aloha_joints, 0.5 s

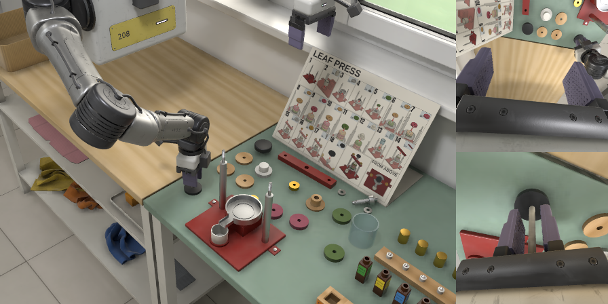R joints 83 17 -128 115 63 -58 78, 343 -56 44, 0 0 -100, -50 87 0, 24. L joints 136 40 -129 110 121 -75 54, 473 215 427, 0 0 -100, 0 -100 0, 94. Torso joints 376. Base. Camera 1176 -724 994, -56 54 -63, 68 73 2
[2.372, 0.702, -2.245, 1.921, 2.104, -1.312, 0.943, 1.00, 1.445, 0.298, -2.230, 2.010, 1.105, -1.018, 1.368, 0.26, 0.376, 0.000, 0.000, 0.000]

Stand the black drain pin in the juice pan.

[2.372, 0.702, -2.245, 1.921, 2.104, -1.312, 0.942, 1.00, 1.445, 0.298, -2.230, 2.011, 1.105, -1.019, 1.368, 0.00, 0.376, 0.000, 0.000, 0.000]
